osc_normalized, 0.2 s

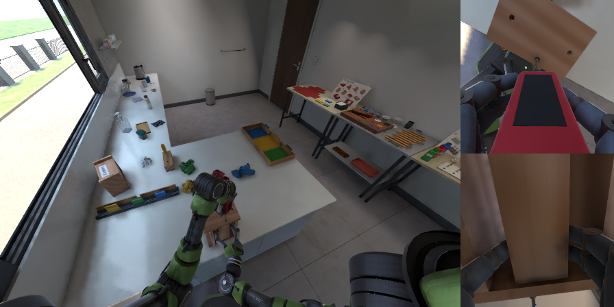R 435 -10 1002, 94 33 0, -33 94 0, 53, tips 0 -34 144, 12 36 146, -12 36 147. L 444 -23 1203, -1 1 -100, 64 -77 -2, 35, tips 0 27 144, 12 -26 146, -12 -25 146. Base. Head -6 43. Camera 114 -9 1838, 72 -7 -69, -10 -99 0

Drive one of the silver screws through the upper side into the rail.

[0.000, 0.000, 0.000, 0.000, 0.000, 0.000, 0.39, 0.000, 0.000, 0.000, 0.000, 0.000, 0.000, 0.000, 0.000, 0.000, 0.002, 0.000, -0.001, 0.000, 0.000, 0.000, 0.68, 0.000, 0.000, 0.000, 0.000, 0.000, 0.000, 0.000, 0.000, 0.000, 0.000, 0.000, 0.000, 0.000, 0.000]
